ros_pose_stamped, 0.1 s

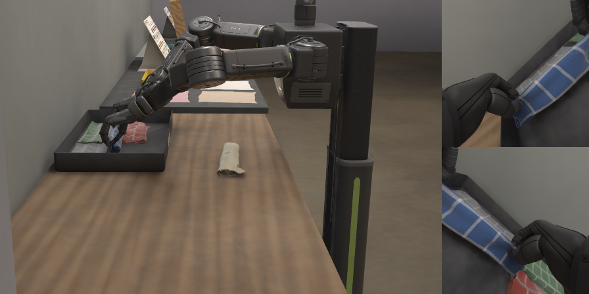R 633 -95 75, 27 0 -96, 96 2 27, 1, tips 16 36 102, 18 50 106, 4 49 105, -11 44 102, -23 45 92. L 632 89 74, 27 0 -96, -96 2 -27, 0, tips 15 -35 103, 17 -49 106, 4 -48 105, -11 -44 102, -23 -44 91. Base. Camera 380 1883 570, -4 -96 -27, -100 4 1
right_pose: {position: {x: 0.6327, y: -0.0949, z: 0.0752}, orientation: {x: 0.695, y: 0.706, z: 0.094, w: 0.096}}
right_gripper: {position: 0.0011}
right_thumb: {thumb_x: 0.0157, thumb_y: 0.0359, thumb_z: 0.1025}
right_index: {index_x: 0.0182, index_y: 0.0502, index_z: 0.1055}
right_middle: {middle_x: 0.0040, middle_y: 0.0490, middle_z: 0.1052}
right_ring: {ring_x: -0.0110, ring_y: 0.0436, ring_z: 0.1023}
right_little: {little_x: -0.0233, little_y: 0.0446, little_z: 0.0919}
left_pose: {position: {x: 0.6323, y: 0.0891, z: 0.0744}, orientation: {x: -0.692, y: 0.709, z: -0.093, w: 0.097}}
left_gripper: {position: 0.0005}
left_thumb: {thumb_x: 0.0149, thumb_y: -0.0354, thumb_z: 0.1031}
left_index: {index_x: 0.0175, index_y: -0.0493, index_z: 0.1057}
left_middle: {middle_x: 0.0039, middle_y: -0.0477, middle_z: 0.1053}
left_ring: {ring_x: -0.0110, ring_y: -0.0436, ring_z: 0.1021}
left_little: {little_x: -0.0232, little_y: -0.0443, little_z: 0.0914}
base: {forward: 0.0000, left: 0.0000, turn_left: 0.000}

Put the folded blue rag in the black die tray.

right_pose: {position: {x: 0.6128, y: -0.0951, z: 0.0605}, orientation: {x: 0.695, y: 0.706, z: 0.096, w: 0.098}}
right_gripper: {position: 0.0000}
right_thumb: {thumb_x: 0.0150, thumb_y: 0.0501, thumb_z: 0.0963}
right_index: {index_x: 0.0173, index_y: 0.0382, index_z: 0.1012}
right_middle: {middle_x: 0.0041, middle_y: 0.0433, middle_z: 0.1027}
right_ring: {ring_x: -0.0109, ring_y: 0.0431, ring_z: 0.1022}
right_little: {little_x: -0.0233, little_y: 0.0445, little_z: 0.0919}
left_pose: {position: {x: 0.6124, y: 0.0894, z: 0.0601}, orientation: {x: -0.691, y: 0.710, z: -0.095, w: 0.098}}
left_gripper: {position: 0.0000}
left_thumb: {thumb_x: 0.0149, thumb_y: -0.0510, thumb_z: 0.0962}
left_index: {index_x: 0.0170, index_y: -0.0369, index_z: 0.1009}
left_middle: {middle_x: 0.0037, middle_y: -0.0429, middle_z: 0.1030}
left_ring: {ring_x: -0.0109, ring_y: -0.0428, ring_z: 0.1017}
left_little: {little_x: -0.0231, little_y: -0.0450, little_z: 0.0913}
base: {forward: 0.0001, left: 0.0000, turn_left: 0.000}
